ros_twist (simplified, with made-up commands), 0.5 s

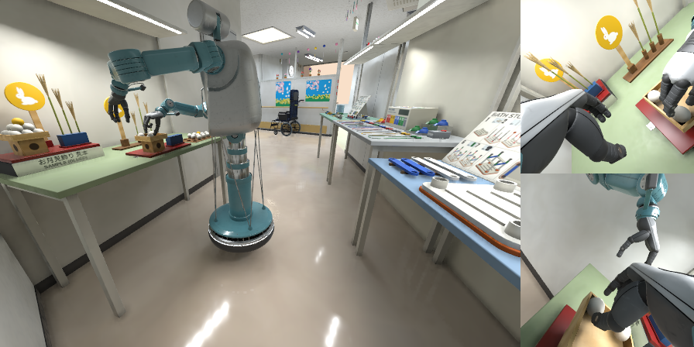R 477 70 872, 14 38 -92, 32 86 40, 23, tips 15 20 124, 15 74 125, 7 43 71. L 536 187 952, 0 -1 -100, -94 35 0, 56, tips 15 -11 124, 21 -82 125, 4 -82 125. Base. Camera -155 1148 1036, 1 -93 -37, -100 -1 -1

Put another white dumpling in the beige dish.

right_twist: {linear: {x: -0.057, y: -0.177, z: 0.053}, angular: {x: -0.16, y: 0.05, z: 0.04}}
right_gripper: {position: 0.024}
right_thumb: {thumb_x: 0.000, thumb_y: 0.000, thumb_z: 0.000}
right_index: {index_x: 0.000, index_y: 0.000, index_z: 0.000}
right_middle: {middle_x: 0.000, middle_y: 0.000, middle_z: 0.000}
left_twist: {linear: {x: 0.000, y: 0.000, z: 0.000}, angular: {x: 0.00, y: 0.00, z: 0.00}}
left_gripper: {position: 0.056}
left_thumb: {thumb_x: 0.000, thumb_y: 0.000, thumb_z: 0.000}
left_index: {index_x: 0.000, index_y: 0.000, index_z: 0.000}
left_middle: {middle_x: 0.000, middle_y: 0.000, middle_z: 0.000}
cmd_vel: {linear: {x: 0.000, y: 0.000}, angular: {z: 0.000}}
